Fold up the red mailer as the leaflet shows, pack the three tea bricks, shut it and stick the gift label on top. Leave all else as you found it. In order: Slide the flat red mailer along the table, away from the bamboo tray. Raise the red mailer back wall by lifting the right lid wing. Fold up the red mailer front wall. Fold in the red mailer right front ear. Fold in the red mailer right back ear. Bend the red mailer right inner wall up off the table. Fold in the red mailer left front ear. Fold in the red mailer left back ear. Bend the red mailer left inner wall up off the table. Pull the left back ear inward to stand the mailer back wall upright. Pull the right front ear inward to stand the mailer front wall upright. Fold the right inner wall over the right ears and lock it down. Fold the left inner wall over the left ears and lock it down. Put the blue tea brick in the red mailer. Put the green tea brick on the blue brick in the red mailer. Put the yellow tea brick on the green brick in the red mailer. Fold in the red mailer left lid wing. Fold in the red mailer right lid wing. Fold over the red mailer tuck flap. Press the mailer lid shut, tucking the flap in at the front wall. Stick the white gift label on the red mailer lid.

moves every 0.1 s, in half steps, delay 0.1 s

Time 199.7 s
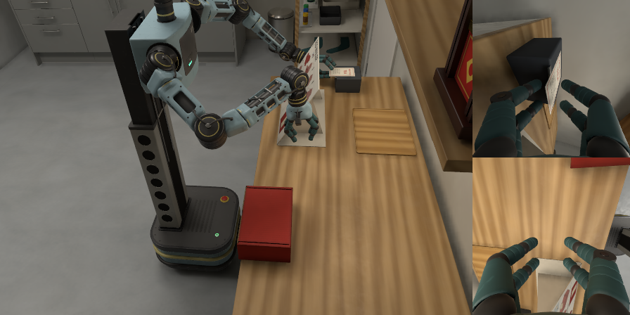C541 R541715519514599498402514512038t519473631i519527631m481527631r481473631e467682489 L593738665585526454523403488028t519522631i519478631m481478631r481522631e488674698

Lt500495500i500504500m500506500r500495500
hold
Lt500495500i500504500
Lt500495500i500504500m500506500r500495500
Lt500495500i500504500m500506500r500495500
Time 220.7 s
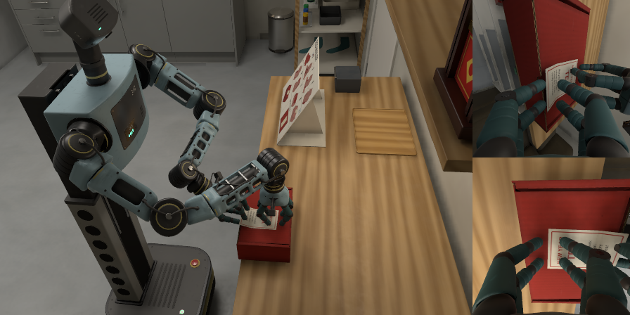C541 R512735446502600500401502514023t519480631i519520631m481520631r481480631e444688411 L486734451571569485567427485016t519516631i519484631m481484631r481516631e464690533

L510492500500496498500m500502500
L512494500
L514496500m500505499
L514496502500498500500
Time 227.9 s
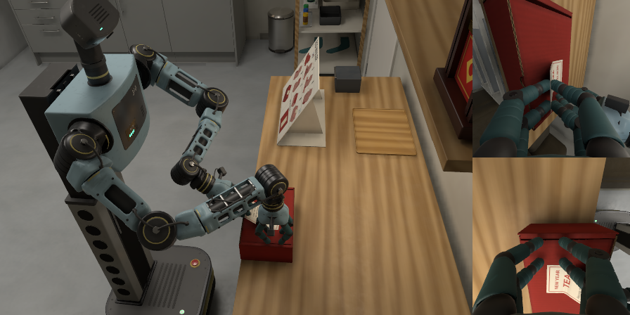C541 R510735429502600500401502514022t519481631i519519631m481520631r481480631e439687401 L491728450576563485561422487000t519505630i519493630m481494631r481505630e465688533

L502484500499500494500t500491496i500515492
L504478501499500492500
Ri500503502 L502476502496500490500
Ri500503502 L502474500495500485500
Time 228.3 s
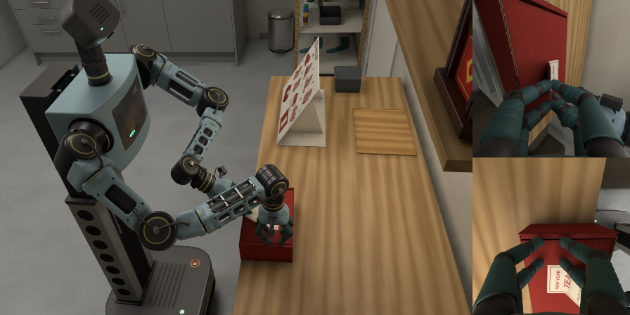C541 R510735429502600500401502514022t519481631i519520631m481520631r481480631e439687400 L492725450578560484559420488000t519505631i519493630m481494631r481506630e466687533

L502476500494498477500
L505480495495496468500
L505484495494494464500
Ri500505501 L505488495494494461500
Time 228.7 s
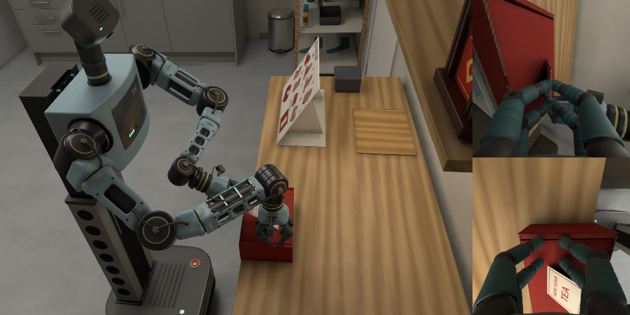C541 R510735429502600499401502514022t519481631i519519631m481520631r481480631e439687401 L493721450587546484545411491000t519505631i519493630m481494631r481506630e465686531

L503488495494496462500
L502492498496498472500
hold
hold
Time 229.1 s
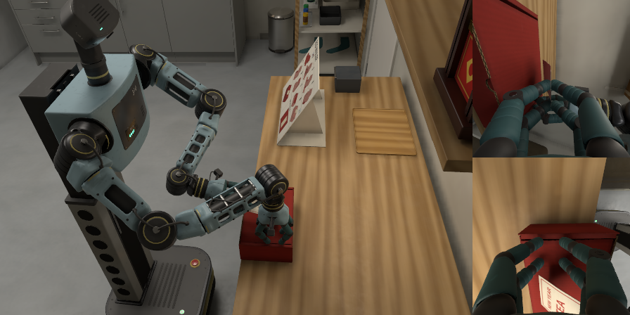C541 R510735429502600500401502514022t519481631i519519631m481520631r481480631e439687401 L493719449594530484529404495000t519505631i519493630m481494631r481506630e464687529

hold
R500492498 L502516500
R504478497i500505502 L506532499
R506464499 L506542499500498502500
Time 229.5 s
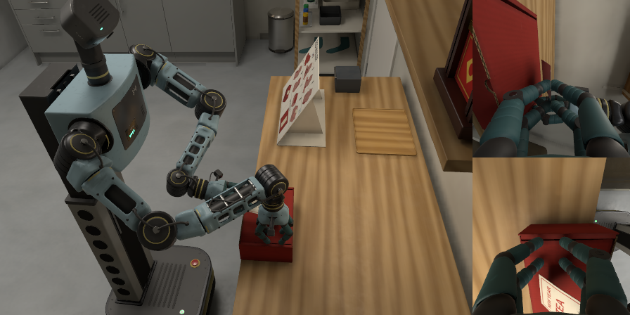C541 R511734429502600500401502514025t519481631i519522632m481520631r481480631e439687400 L494722449594529485529404494000t519505631i519493630m481494631r481506630e464687528

R507454505i500499500 L502542500499498506500
R508450523i500497499 L496536503500500512500
R510454537 L492534503501500518500
R510468535 L493530505504500526500
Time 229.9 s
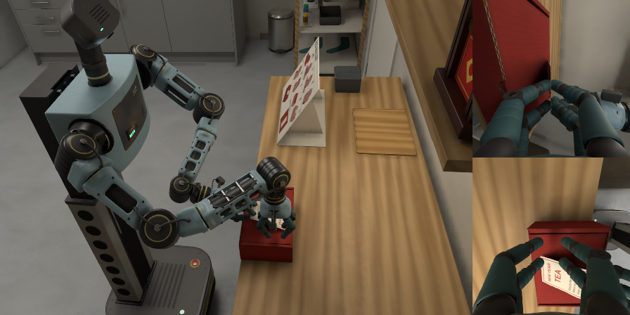C541 R512726431503600500401503514024t519481631i519521632m481520631r481480631e441684402 L494729449593535485534406495000t519505631i519493630m481494631r481506630e462690528

R506486527 L494526503505500532500
R503510544i500499500 L496518501504502526500
R504530572 L496508501
R502546577 L496502503
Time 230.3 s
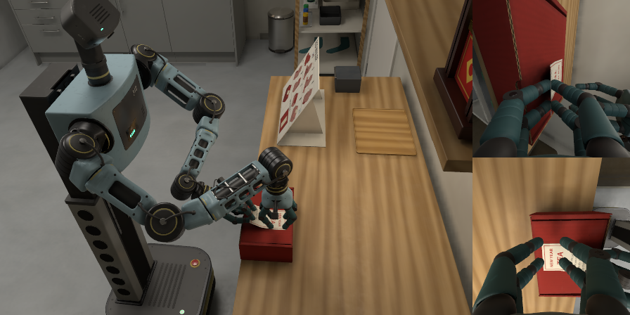C541 R514727438503600500401503514023t519481631i519520631m481520631r481480631e444684406 L494733449587548486547412492000t519505631i519493630m481494631r481506630e462690529

R500554561
R497552533
R496544515
R497526505
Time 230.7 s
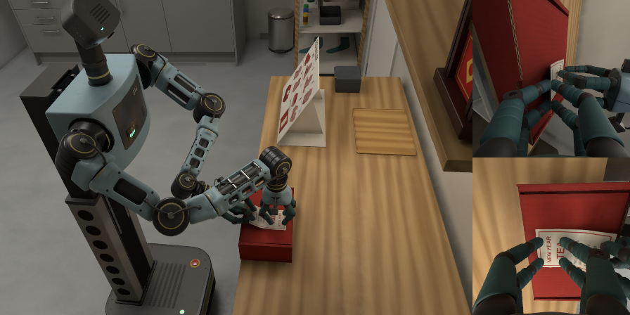C541 R514735446502600500401502514023t519481631i519520631m481520631r481480631e445687411 L494733449586549486548413492000t519505631i519493630m481494631r481506630e462690530

hold
hold
Rt500499500
Rm500501501
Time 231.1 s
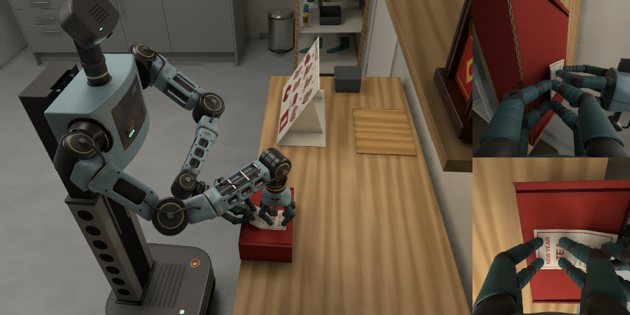C541 R514735446502600500401502514022t519481631i519519630m481519630r481480631e445687411 L494733449586549486548413492000t519505631i519493630m481494631r481506630e462690530

Ri500501501
Rm500501501 Lt500495498i500507497m500509496r500492497
Ri500501501m500501501 Lt500499500i500501500m500501500r500499500
Rt500498501 L496494503500500498500t500502500i500498500m500498500r500502500
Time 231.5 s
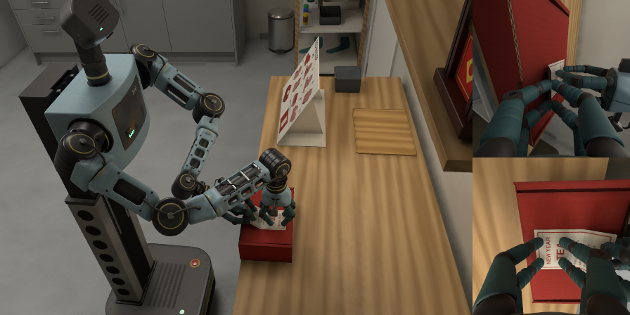C541 R514735446502600500401502514022t519481631i519519631m481519631r481481631e445687411 L494733449586549486548413492000t519505631i519492631m481494631r481506631e462690530

Lt500504500i500496500m500496500r500504500
Rr500499501 L498494502t500510499i500491499m500491499r500510499
L498494500500500498500t500510500i500490500m500491499r500508500
Lt500507500i500491499m500492498r500506500
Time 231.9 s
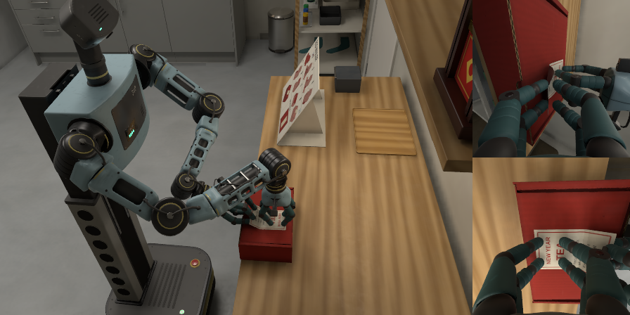C541 R514735446503600500401503514022t519481631i519519631m481519631r481481631e445687411 L494732449587548486547412492013t519514631i519485631m481485632r481513631e462690529

L498496500i500495500
Rt500497501i500501501m500502501 L498498502i500501500
Rr500499501 Lr500501500
Li500503500
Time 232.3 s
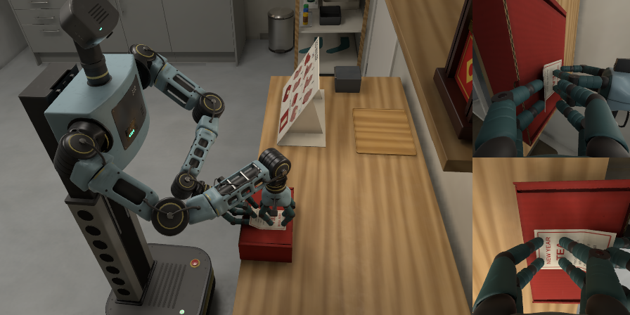C541 R514735446503600500401503514022t519481631i519519631m481519631r481481631e445687411 L494732449587547486547412492019t519516631i519482631m481482630r481516631e462690529

Lm500498500
Ri500502502m500502502
Rt500497501 Lm500499500
hold
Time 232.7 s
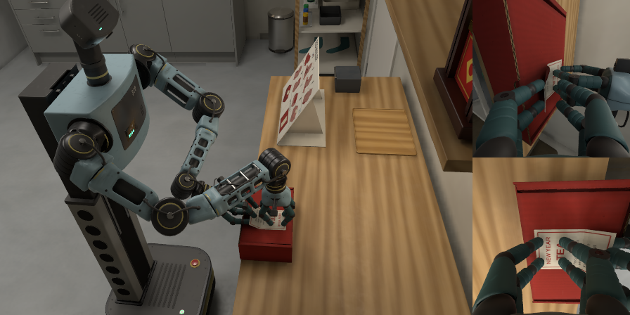C541 R514735446503600500401503514022t519480631i519519631m481519631r481481631e445687411 L494732449587547486547412492018t519516631i519483631m481482630r481516631e462690529

R500514502t500497501r500499501 L496500501m500499501
Rm500503501 L492500501500500502500m500500501
L490498502501500504500
Ri500503501 L490498502501500506500
Rr500498500 L494500503m500501500
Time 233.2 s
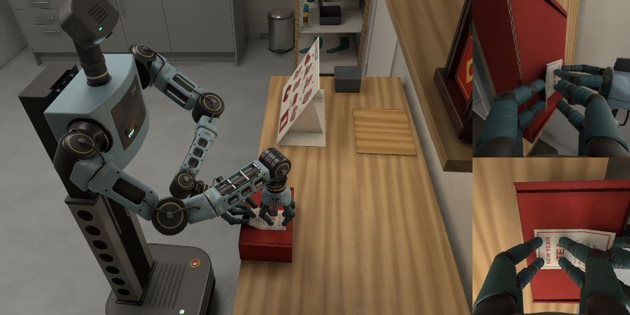C541 R514735446503600500401503514023t519480631i519519632m481519632r481481632e445687411 L492732449586548486548413492017t519516631i519483631m481482631r481516631e462690529

Rt500498500
hold
Ri500503500m500503500 Lm500501500
hold
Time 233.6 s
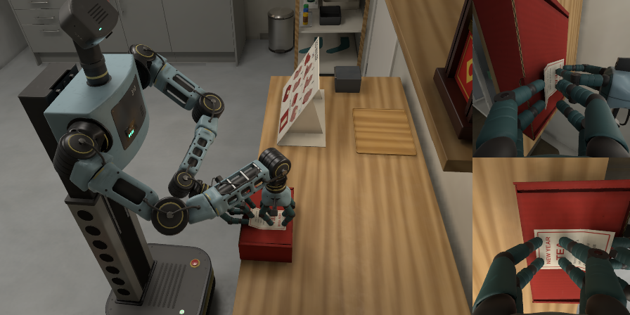C541 R514735446503600500401503514023t519479631i519519631m481519631r481480631e445687411 L492732449586550487549413492017t519516631i519483631m481483631r481516631e462690529

Rt500499501
Ri500503501m500503501
hold
hold
Rr500497501
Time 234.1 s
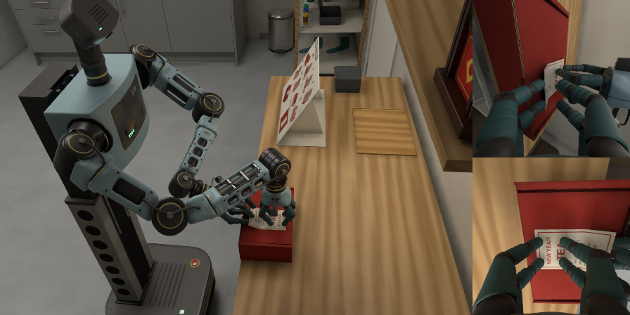C541 R514735446503600499401503514023t519480631i519520631m481520631r481481631e445687411 L492732449586550487549413492017t519516631i519483631m481484631r481516631e462690530

Ri500502501
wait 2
L492498503
L483498505
L473496506
L465492510500500502500
Rm500502501 L459482521501500504500
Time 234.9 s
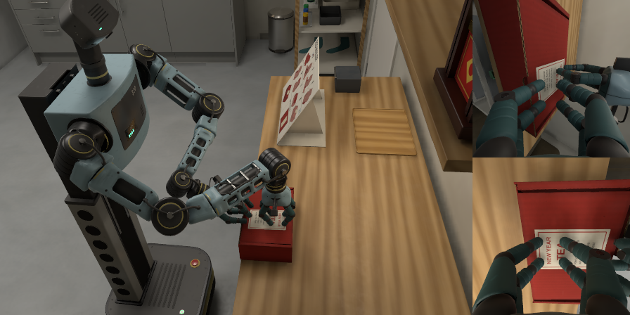C541 R514735446503600499401503514023t519480631i519520631m481520631r481481631e445687411 L489731450586550486549413492017t519516631i519483631m481484631r481516631e462691530

L459474537501502506500
L482472562501504504500
L510478586500506500500e536482583
Ri500502501 L533482604499508496500
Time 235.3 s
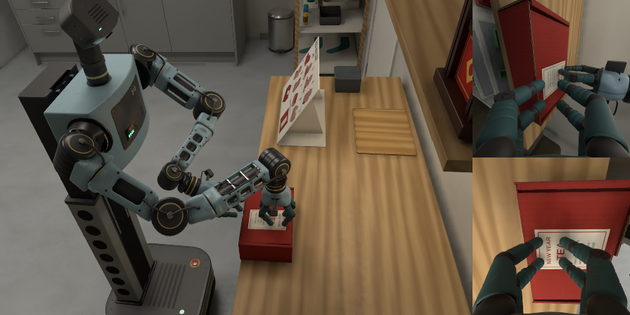C541 R514735446503600500401503513023t519480631i519520631m481520631r481480631e445687411 L483727456584552485551415490017t519516631i519483631m481484631r481516631e465690538

L543484617497508494500
L546484622499508492500
Ri500501501 L546484624499508492500
L546484624499508492500
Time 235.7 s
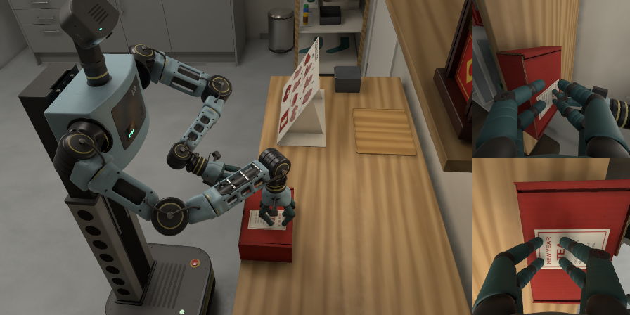C541 R514735446503600499401503514023t519480631i519520631m481520631r481480631e445687411 L490725475585549480548413489017t519516631i519483631m481484631r481516631e470684560

L546484622499508494500
L544484623499508494500
L543484615499508494500
L529488582
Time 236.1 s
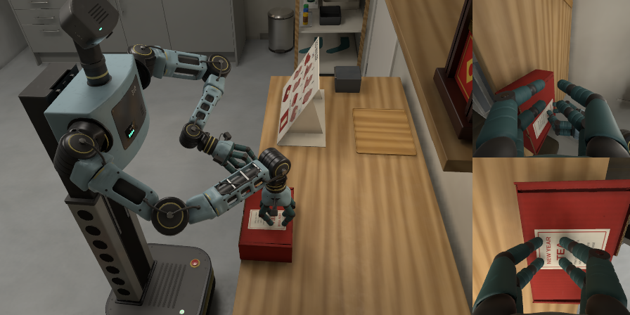C541 R514735446503600499401503514023t519480631i519520631m481520631r481480631e445687411 L497722496585546475544411487017t519516631i519483631m481484631r481516631e465675585

L515494542
Rt499499500 L504498512500500498500
hold
hold
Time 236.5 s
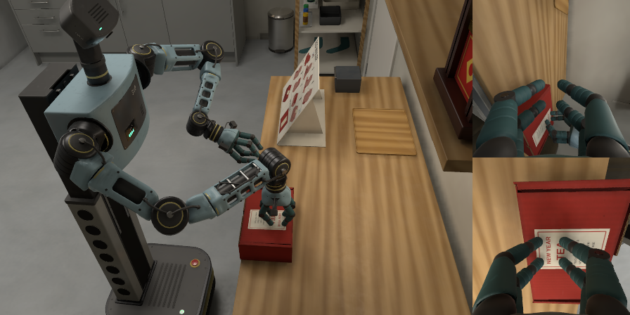C541 R514735446503600499401503514023t519480631i519520631m481520631r481480631e445687411 L500720504586544473542410487017t519516631i519483631m481484631r481516631e462673591

hold
R496500501
R494490501
R482488503
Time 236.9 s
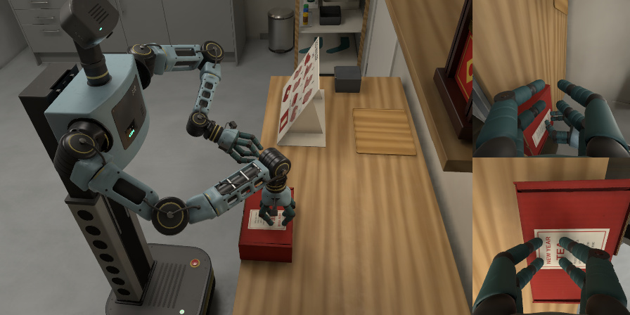C541 R514735446503600500401503514024t518479631i519520632m481521631r481479631e445687411 L500721504586544473542410487017t519516631i519483631m481484631r481516631e462673591

R468488505500500498500t501500500m500500501 L498498500
R458496505499500496500t501501500i500500499m500499500r500501500
R458504505i500499499m500498499r500502499
R470514501499500496500
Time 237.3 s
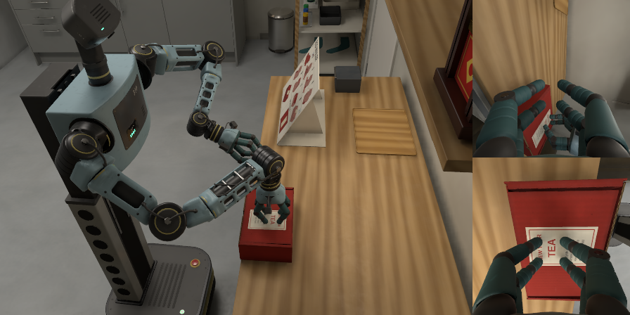C541 R508734447505600499401505514024t519480631i519520631m481521632r481479632e441689407 L500720504586544473542410487017t519516631i519483631m481484631r481516631e462673591

R484520501
R494518499
R496510501
R496498501
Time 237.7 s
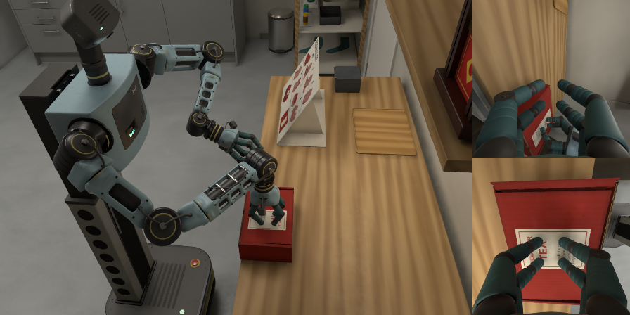C541 R506735447506600499401506514022t519480631i519518630m481518630r481480631e440691406 L500720504586544473542410487017t519516631i519483631m481484631r481516631e462673591

R494486501i500502501m500502501
R482484501
R470488503
R460498504
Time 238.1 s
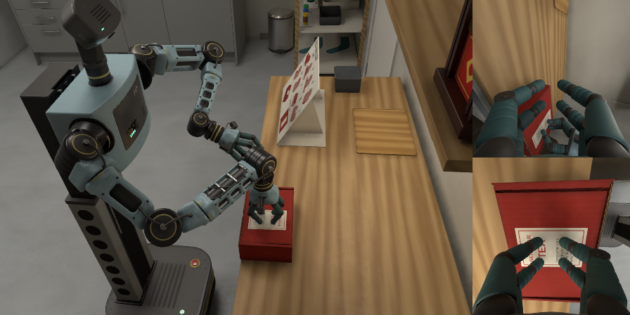C541 R504734448506600499401506514023t519480631i519520631m481520631r481480631e439691405 L501721504586544473542410487017t519516631i519483631m481484631r481516631e462673591

R462506504
R472516504
R486522502
R494518501
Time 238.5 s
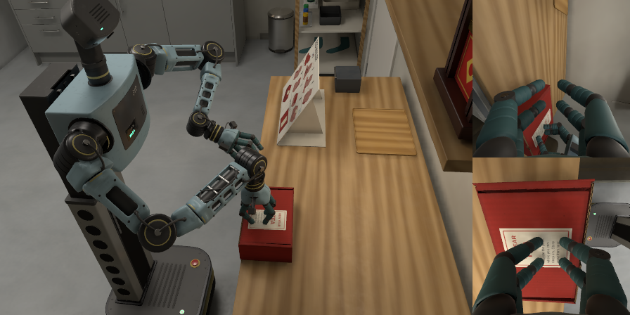C541 R499736448506600499401506514023t519480631i519520631m481520631r481480631e436693403 L500721504586544473542410487017t519516631i519483631m481484631r481516631e462673591

hold
Ri500501501
hold
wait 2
R499472494500500502500t500487500i500516501m500516501r500488500
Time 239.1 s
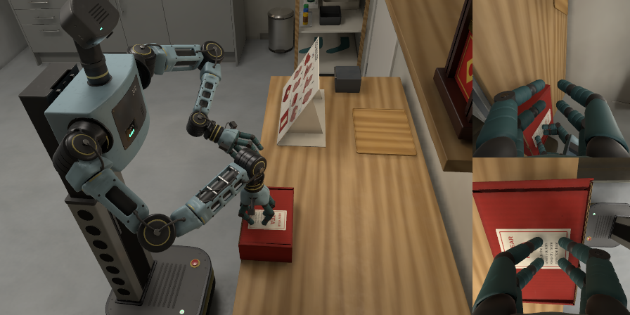C541 R499736448505600499401505514022t519480631i519518630m481518630r481480631e436693403 L500721504586544473542410487017t519516631i519483631m481484631r481516631e462673591

R498438486503500504500t500478499i500525500m500525500r500483500e512472486
R492418461t500481499m500523500e506454461
R481424434t500492500i500510500m500510500e492442436
R475440409t500500501i500501500m500501500e472448426 Le504494497
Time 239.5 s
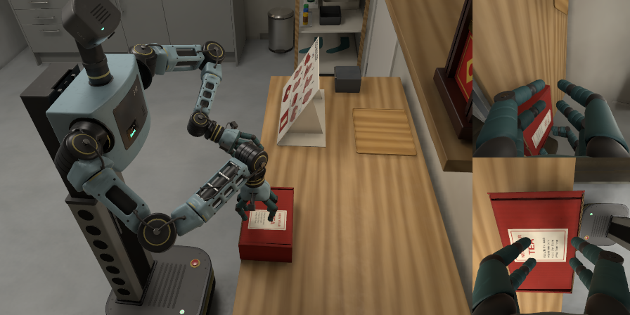C541 R498725443504600500401504514063t519461631i519540631m481540631r481465631e436687397 L501721504586544473542410487017t519516631i519483631m481484631r481516631e462673591

R473452395500500500500t500502500i500497500m500497500r500498500
R474458391
R474462391
R475462393498500498500
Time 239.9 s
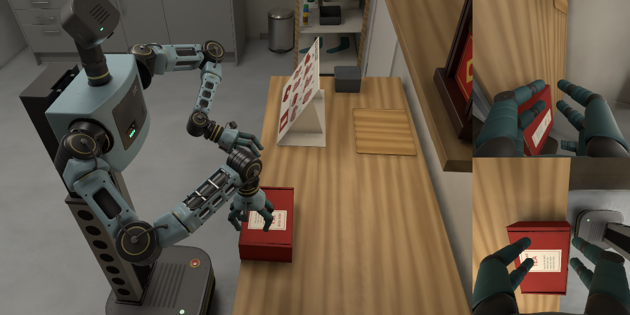C541 R494718425504600500401504514059t519463631i519538631m481538631r481463631e428680385 L500721504586544473542410487017t519516631i519483631m481484631r481516631e463672590

R474464399
R481474430
R488486463
R496496490
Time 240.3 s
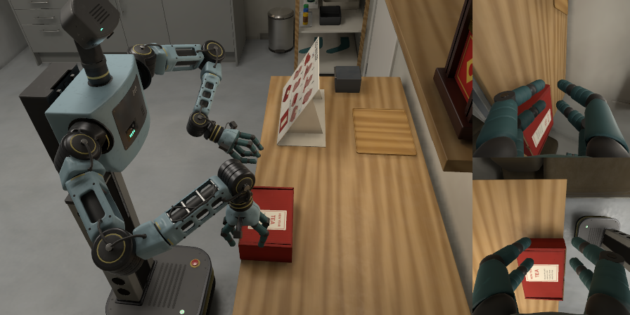C541 R491713411505600500401505514059t519463631i519538631m481538631r481463631e421676379 L500720504586544473542410487017t519516631i519483631m481484631r481516631e463672590

R500500500500500500500
hold
hold
hold
Lt500512500i500488500m500487500r500513500
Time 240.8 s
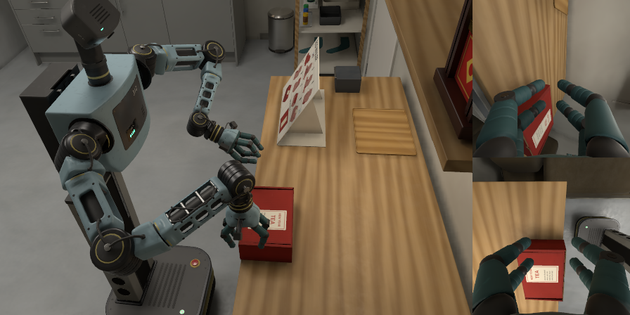C541 R491713411505600500401505513059t519463631i519538631m481538631r481463631e421676379 L500721504586544473542410487017t519516631i519483631m481484631r481516631e463672590

Lt500521500i500480500m500479500r500521500
Lm500481500
Lt500511500i500488500
hold
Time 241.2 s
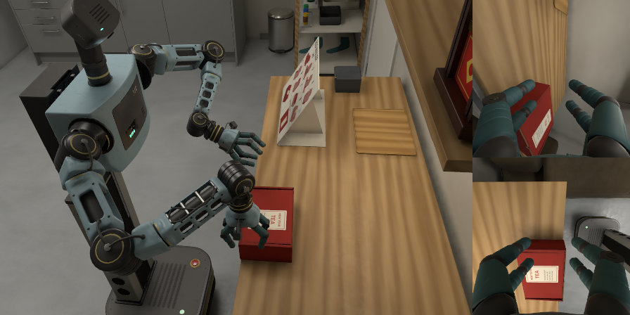C541 R491713411505600500401505514059t519463631i519538631m481538631r481463631e421676379 L500721504586544473542410487055t519536631i519465631m481465631r481535631e463672590

hold
hold
hold
hold
